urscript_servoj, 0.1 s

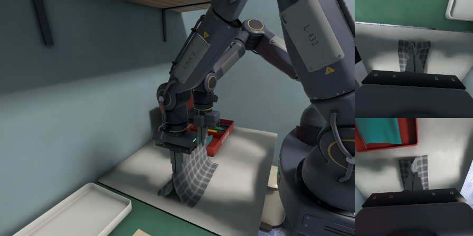R joints -6 57 37 95 -56 63 -18, 436 29 107, 0 0 -100, -100 2 0, 2. L joints -17 34 -22 109 -13 39 -82, 439 216 107, 1 0 -100, 100 -2 1, 2. Torso joints 536. Base. Camera 190 631 451, 47 -81 -36, -87 -49 -4
servoj([-0.1126, 0.9961, 0.6495, 1.6552, -0.9749, 1.1038, -0.3074]) # right
rq_move(249) # right
servoj([-0.2998, 0.5850, -0.3813, 1.9026, -0.2252, 0.6831, -1.4353]) # left
rq_move(250) # left
set_torso([0.536])
set_base([0.000, 0.000, 0.0000])

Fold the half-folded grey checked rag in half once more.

servoj([-0.1309, 0.9530, 0.7081, 1.5735, -0.9118, 1.2207, -0.4104]) # right
rq_move(242) # right
servoj([-0.3424, 0.4831, -0.4033, 1.8648, -0.2237, 0.8341, -1.4020]) # left
rq_move(255) # left
set_torso([0.535])
set_base([0.000, 0.000, -0.0004])
